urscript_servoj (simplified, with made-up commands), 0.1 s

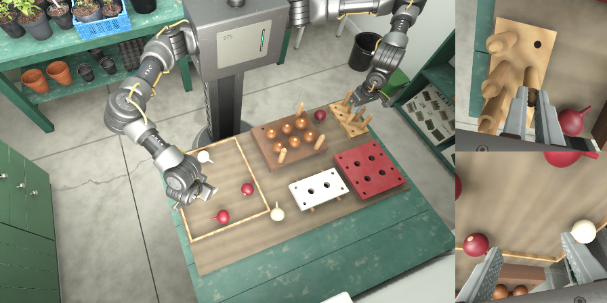R joints 107 36 -125 77 -67 48 2, 534 -302 133, -32 39 -86, -78 -63 0, 68. L joints 121 57 -131 119 -70 8 -32, 436 408 124, 0 0 -100, 1 -100 0, 10. Torso joints 780. Base. Camera 910 -359 1068, -45 17 -88, 36 93 0
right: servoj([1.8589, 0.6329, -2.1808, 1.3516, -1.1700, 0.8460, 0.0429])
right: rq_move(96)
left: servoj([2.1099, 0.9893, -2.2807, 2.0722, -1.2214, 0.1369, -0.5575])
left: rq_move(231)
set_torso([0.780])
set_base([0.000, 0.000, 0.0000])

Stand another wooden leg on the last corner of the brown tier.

left: servoj([2.1280, 0.9843, -2.2976, 2.0745, -1.2144, 0.1443, -0.5548])
left: rq_move(254)
set_base([0.000, 0.000, -0.0001])
